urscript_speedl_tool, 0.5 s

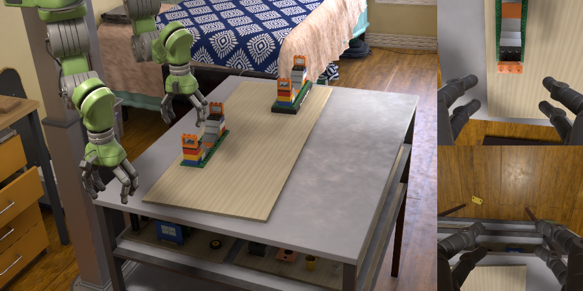R -314 744 1153, 0 100 0, -94 0 35, 66, tips 18 -41 147, 18 41 147, -18 40 147, -18 -40 147. L -154 736 1525, 0 100 0, 94 0 -34, 82, tips 18 49 146, 18 -49 147, -18 -48 147, -18 48 147. Base. Camera 923, -3 48 88, 100 7 0

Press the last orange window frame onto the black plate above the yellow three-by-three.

halt
